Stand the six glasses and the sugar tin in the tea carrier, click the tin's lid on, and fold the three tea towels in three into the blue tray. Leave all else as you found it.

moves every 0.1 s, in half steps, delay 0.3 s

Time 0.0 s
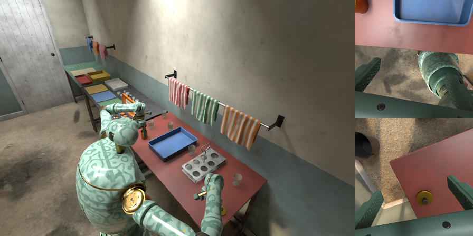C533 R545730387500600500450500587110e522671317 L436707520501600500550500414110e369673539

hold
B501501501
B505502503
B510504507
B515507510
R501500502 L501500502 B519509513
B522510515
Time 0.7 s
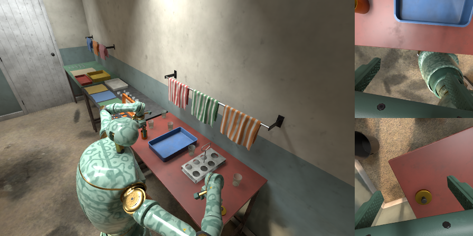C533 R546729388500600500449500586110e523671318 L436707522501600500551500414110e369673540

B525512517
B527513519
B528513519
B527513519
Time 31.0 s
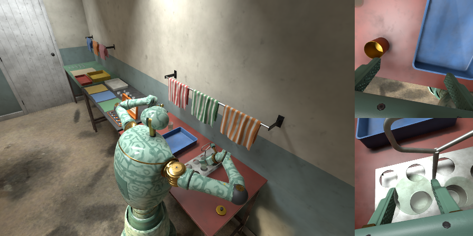C533 R551738482456570555578500562058e574689379 L453714560501600500562499422110e385683570

R502504499
R501506498
R499508498
R500508500
R500510500
R500510500
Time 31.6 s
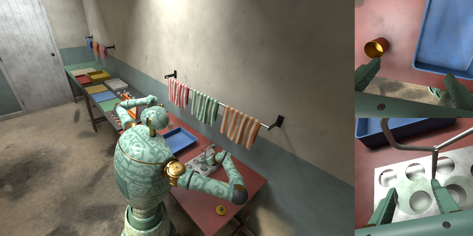C533 R552739482456570555578500562058e574689379 L453714560501600500562499422110e385683570

R499510498
R499510498
R499510498
R500508500
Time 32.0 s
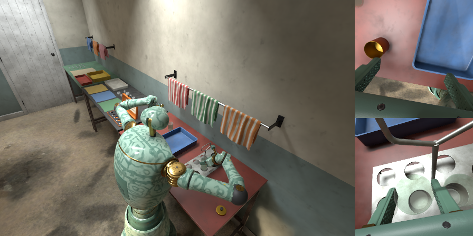C533 R552741482456570555578500562058e574690380 L453714560501600500562499422110e385683570

R500508500
R498510499e501496502
R498510499
R500508500
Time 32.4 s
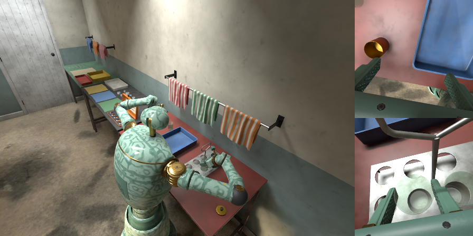C533 R552743482456570555578500562058e574691380 L453714560501600500562499422110e385683570

R500510500
R500510500
R499508498
R499508498
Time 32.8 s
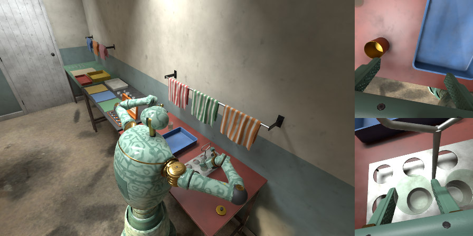C533 R552746482456570555578500562058e574691380 L453714560501600500562499422110e385683570

R500510500
R498510501
R498510499
R499510498
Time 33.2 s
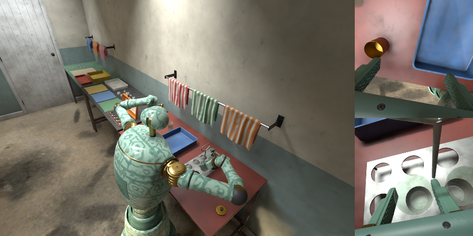C533 R552748482456570555578500562058e574692381 L453714560501600500562499422110e385683570

R499508498
R500506500
R500498500
hold
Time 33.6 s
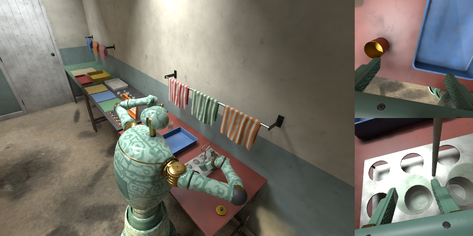C533 R552750482456570556578500562058e574693381 L453714560501600500562499422110e385683570

hold
hold
hold
hold
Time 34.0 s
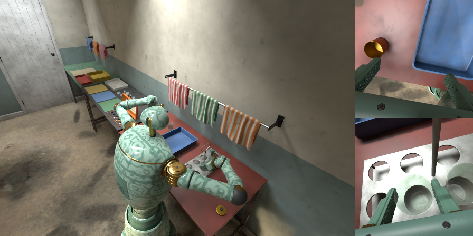C533 R552750482456570555578500562058e574693381 L453714560501600500562499422110e385683570

R498500499500500500510
hold
hold
hold
hold
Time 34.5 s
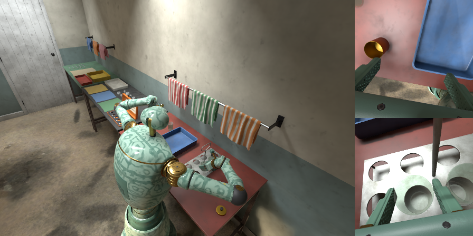C533 R551750482456571555578500562068e574693381 L453714560501600500562499422110e385683570

hold
R503492497 L501502504502500499496
R505484494 L505504509501502498492
R507472490 L508510514503502495500
R512462484500498500497 L513514521504502493496
R518454476 L519518530506504492500
R521454467500500500500 L523522537507504490497
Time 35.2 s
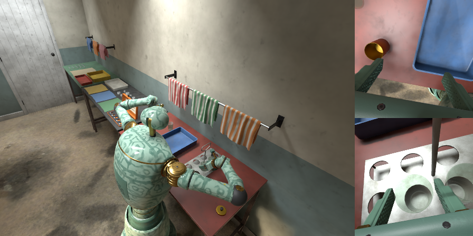C533 R552749482456571555578500562068e574692380 L454715561502600501562500422102e385683570

R523462451500500500496 L527528542509504487500
R525474434 L529530548510506485496
R528486417500500500496 L532532551512506484500
R533494405 L532532553512506484496
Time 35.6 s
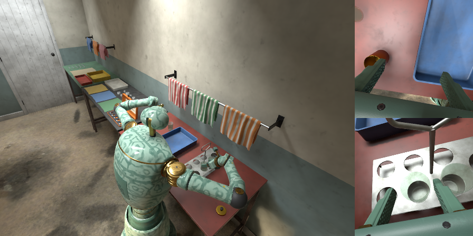C533 R556740477456571555578500562065e571689374 L458719567507600504560499420095e384684570

R533498399498500501496 L532530551512506484500
R532500397 L532530551512506484496
R530502397501498502497 L532532551512506484500
R530502397 L532532551509506483497
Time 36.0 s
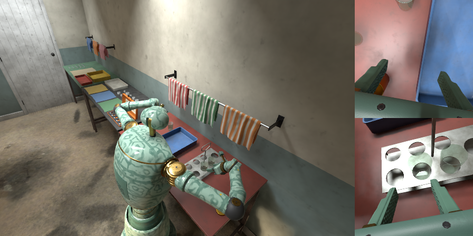C533 R562736460456570556578499562057e563689360 L465726578518598511557499418087e384686569

R526508398 L532530551509506483500
R521518400e452508464 L532530551512506484500e500504500
R514530400498500499500 L528528546511506486500e507502504
R509538404 L526524540509504487500e508500506
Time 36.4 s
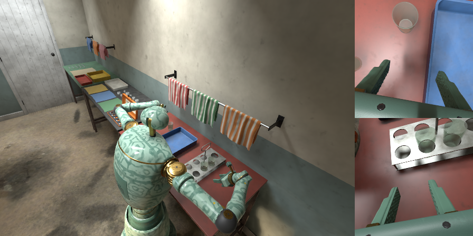C533 R569736438456570556578500562050e551690348 L472732589529594517553499415080e384687570

R501540412 L522518533507504490500
R499536425 L516514527506502492500
R499528446 L511510517504502493500
R498518465 L508506512
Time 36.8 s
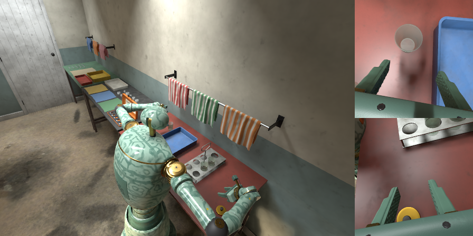C533 R572742417456570556578499562050e540691341 L478738599539590521549499413080e386688571

R499510484 L502502506501500498500
L500500500
R500500500
hold
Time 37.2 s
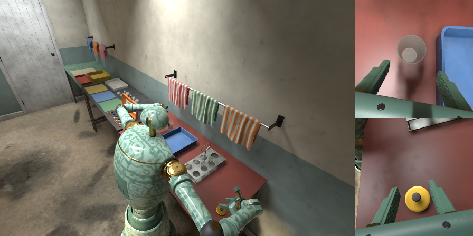C533 R572748405456570556578499562050e535690338 L481741603543587523548500412080e387688571

L500500500500500500496
L503504503
L508508506500500500497
L516516512
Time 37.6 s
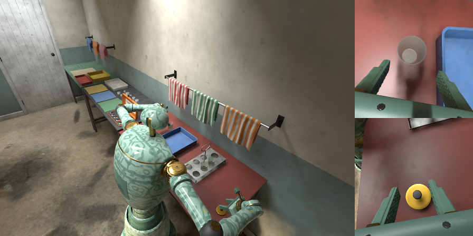C533 R572748405456571555578500562050e535690338 L481741603544587524548500412080e387688571

L522522517502500499500
L525528522
L528530523
L525526520
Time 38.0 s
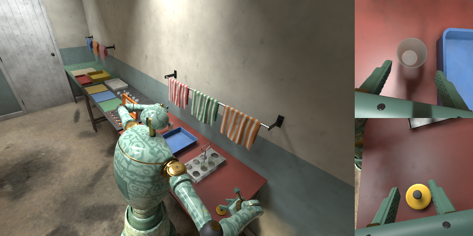C533 R572748405456571555578500562050e535690338 L483743605544587524548500412074e389687573

L519520513
L511514509
L506508505
L502502501
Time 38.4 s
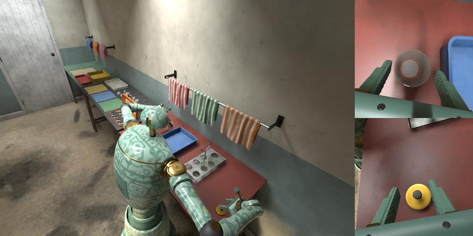C533 R572748405456571555578500562050e535690338 L489749609544587524548500412074e396687576

hold
hold
L500500500
L500500500500500500496
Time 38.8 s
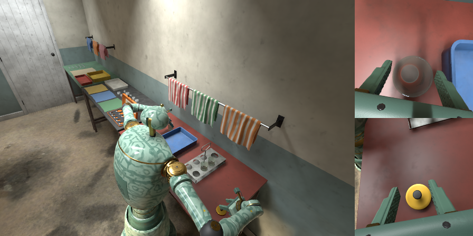C533 R572748405456571555578500562050e535690338 L490751611544586524548500412074e398688577

hold
L500498500500500500496
hold
L500498500500500500496
hold
L498500499500500500496
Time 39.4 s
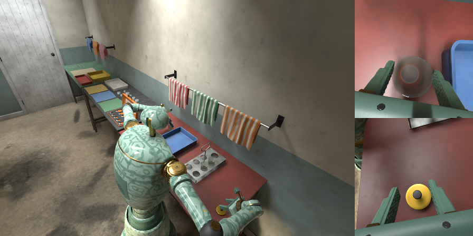C533 R572748405456571555578500562050e535690338 L491751611544586524548500412066e399688577

Le500492500
L499500498500500500496
hold
L500498500500500500496
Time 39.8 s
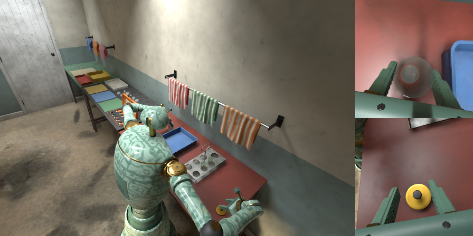C533 R572748405456571555578500562050e535690338 L490751611544587524548500412058e398688577

hold
hold
hold
hold
hold
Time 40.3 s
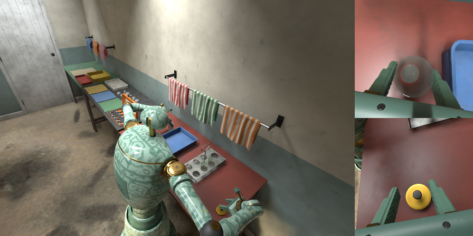C533 R572748405456571555578500562050e535690338 L491751611544587524548500412057e399686577

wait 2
L498490499
L498480499
L500468500
L500456500
L499444498
L500440494
L506444479500502500500
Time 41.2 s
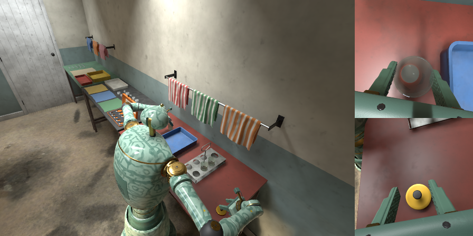C533 R572748405456571555578500562050e535690338 L490748611544587524548500412057e398686577

L513456461500504500500
L520470440500506500500
L525480422500508500500
L529490408500508500500
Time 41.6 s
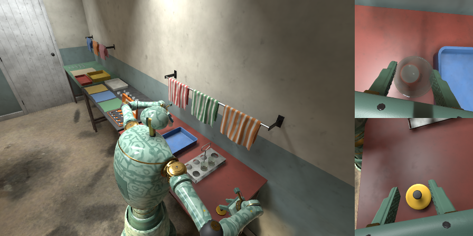C533 R572748405456571555578500562050e535690338 L491736609544587524547500412057e397684576

L531494401500510500500e521486508
L531496399498510501500e532480509
L533494399498510501500e541478511
L533494399500510500500e547478511
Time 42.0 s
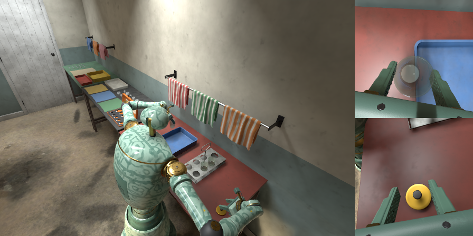C533 R572748405456571555578500562050e535690338 L496732593545586522543501410057e398682576

L531494399499510498500e553476510
L531494399498510499500
L531496401498510501500
L531496401500510500500
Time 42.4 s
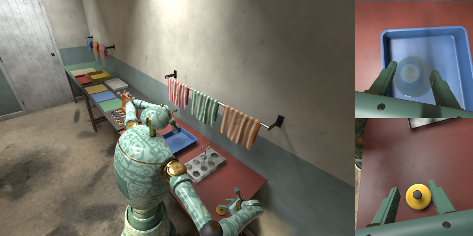C533 R572748405456571555578500562050e535690338 L503731572546587519537501407057e407678579

L531494399500510500500
L531492399499510498500
L531494399500508500500e599460481
L531494399500508500500e604462471
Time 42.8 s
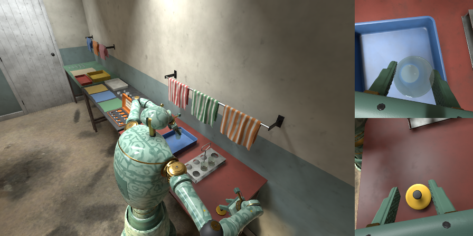C533 R572748405456571555578500562050e535690338 L509730550547587515530501405057e422672580

L531494401500510500500e601464462
L531496401498510499500e597470455
L531500401498508499500
L534502402499506498500
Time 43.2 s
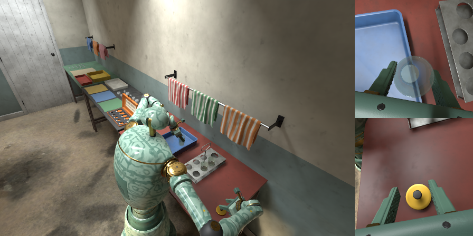C533 R572748405456571555578500562050e535690338 L516729529548587513524501403057e444664576

L536506402
L536508404
L536510404
L536512408
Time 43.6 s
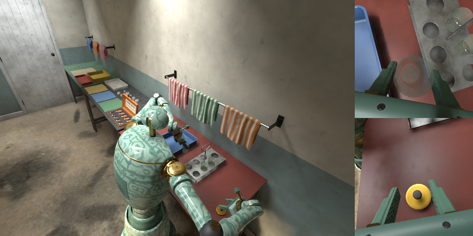C533 R572748405456571555578500562050e535690338 L522730507549587510519500402057e465659564

L535514413
L535516421
L536516431
L532514445
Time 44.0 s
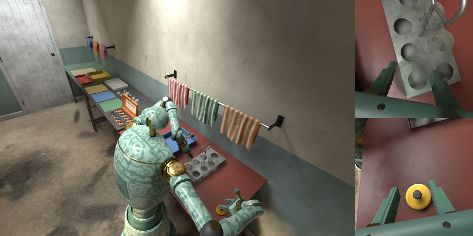C533 R572748405456571555578500562050e535690338 L530732487549587509519500402057e483657546

L527512459
L519508473
L512504484
L506502492
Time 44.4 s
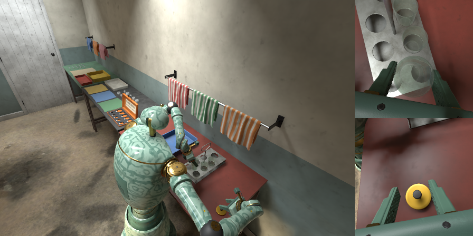C533 R572748405456571555578500562050e535690338 L537736472549587509519500402057e493659531

hold
hold
hold
hold
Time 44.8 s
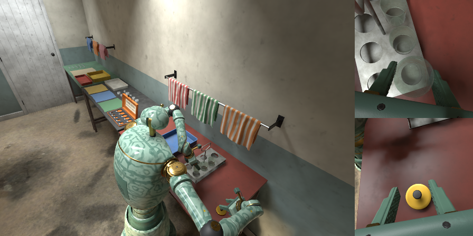C533 R572748405456571555578500562050e535690338 L540738467549587509519500402057e495661527

hold
L500500500
L499502498
L499506496
L501508496
L501508496
L501508496
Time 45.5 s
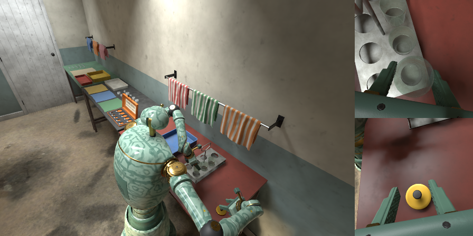C533 R572748405456571555578500562050e535690338 L540738467549587509518500402057e495662527

L499510498
L500510500
L498510501
L498510499
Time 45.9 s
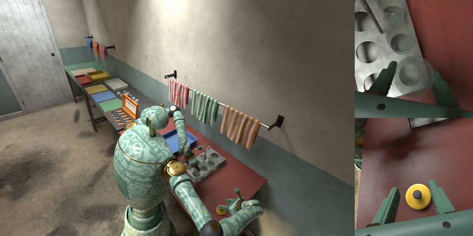C533 R572748405456571555578500562050e535690338 L540740466549587509519500402057e496663525

L498510499
L500510500
L500510500
L498508501
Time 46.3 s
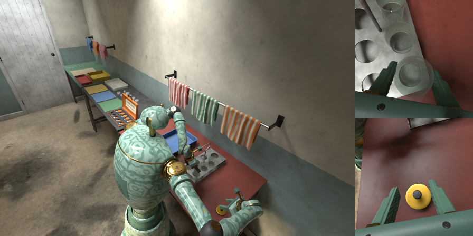C533 R572748405456571555578500562050e535690338 L540743466549587509518500402057e497664525

L498508501
L498510501
L500510500
L499510498
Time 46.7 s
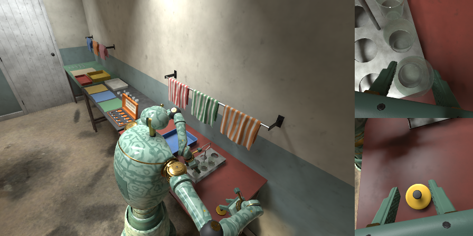C533 R572748405456571555578500562050e535690338 L540745466549587509519500402057e497666525

L498510499
L498510501
L498510501
L500510500
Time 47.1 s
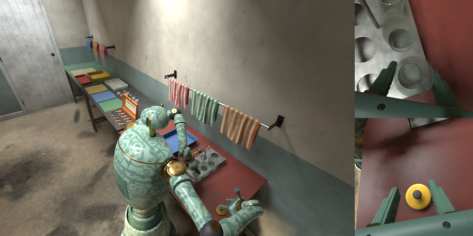C533 R572748405456571555578500562050e535690338 L540748466549587509519500402057e498667524

L500510500
L498510501
L498510501
L498498501
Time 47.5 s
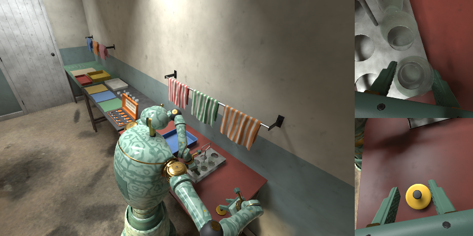C533 R572748405456571555578500562050e535690338 L540750466549587509519500402057e499669524

hold
hold
hold
hold
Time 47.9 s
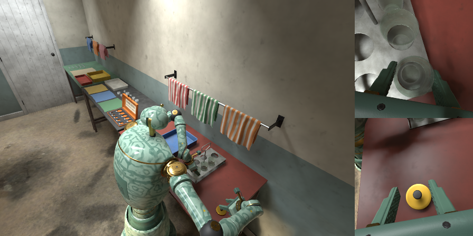C533 R572748405456571555578500562050e535690338 L540751466549587509519500402057e499670524

hold
L500500500500500500515
hold
hold
hold
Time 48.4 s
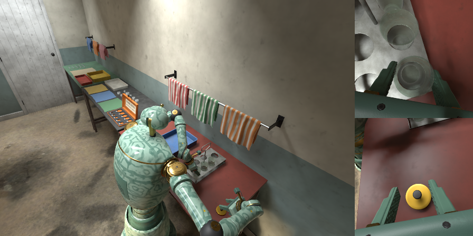C533 R572748405456571555578500562050e535690338 L540751466549587509519500402057e499670524

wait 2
L498492501
L498482499
L496470499
L492458502
L490452509
